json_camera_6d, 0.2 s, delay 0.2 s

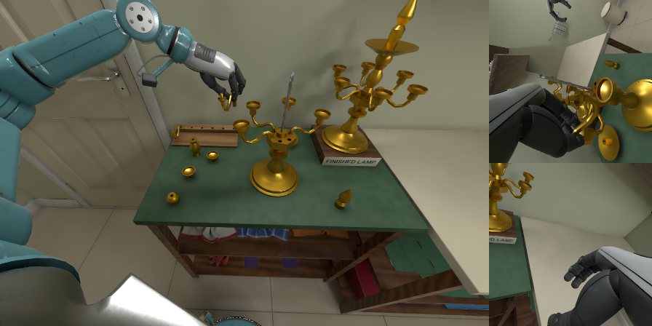R 452 63 210, -9 62 78, 76 -47 45, 52, tips 15 13 124, 24 80 125, 6 80 125. L -35 -175 467, 27 31 91, -96 -4 29, 2, tips 15 -38 124, 23 -54 126, 6 -56 125. Base. Camera 489, 0 -69 -72
{"right": {"position": [0.452, 0.063, 0.210], "rotation": [-0.644, -0.635, 0.427, 0.760, -0.468, 0.452], "gripper": 0.052, "thumb": [0.015, 0.013, 0.124], "index": [0.024, 0.080, 0.125], "middle": [0.006, 0.080, 0.125]}, "left": {"position": [-0.035, -0.175, 0.467], "rotation": [-0.125, 0.951, -0.282, -0.955, -0.039, 0.293], "gripper": 0.002, "thumb": [0.015, -0.038, 0.124], "index": [0.023, -0.054, 0.126], "middle": [0.006, -0.056, 0.125]}, "base": [0.000, 0.000, 0.000]}

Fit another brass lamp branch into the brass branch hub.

{"right": {"position": [0.452, 0.063, 0.210], "rotation": [-0.644, -0.635, 0.426, 0.760, -0.467, 0.452], "gripper": 0.052, "thumb": [0.015, 0.013, 0.124], "index": [0.024, 0.081, 0.125], "middle": [0.006, 0.080, 0.125]}, "left": {"position": [0.043, -0.130, 0.420], "rotation": [-0.128, 0.933, -0.335, -0.944, -0.011, 0.331], "gripper": 0.000, "thumb": [0.017, -0.051, 0.120], "index": [0.022, -0.048, 0.123], "middle": [0.006, -0.051, 0.123]}, "base": [0.000, 0.000, 0.000]}
